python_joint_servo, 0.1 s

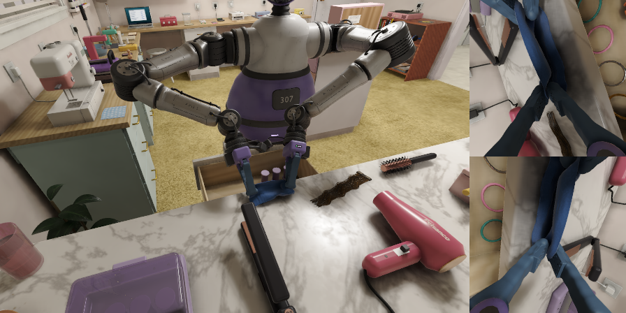R joints 85 61 -111 124 22 -53 -1, 518 -245 204, 73 12 -67, 67 1 74, 2. L joints 100 -7 -126 93 33 -52 -145, 521 -128 204, 70 -35 -62, -65 5 -76, 2. Torso joints 132. Camera 971 -383 694, -78 16 -61, 23 97 -3
right.servo_j([1.477, 1.057, -1.933, 2.156, 0.378, -0.922, -0.025])
right.gripper.move(0.002)
left.servo_j([1.738, -0.121, -2.194, 1.630, 0.571, -0.912, -2.524])
left.gripper.move(0.002)
torso.move(0.132)

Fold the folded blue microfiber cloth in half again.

right.servo_j([1.569, 1.032, -1.961, 2.125, 0.505, -0.910, -0.078])
right.gripper.move(0.000)
left.servo_j([1.787, -0.110, -2.183, 1.609, 0.676, -0.851, -2.600])
left.gripper.move(0.003)
torso.move(0.129)
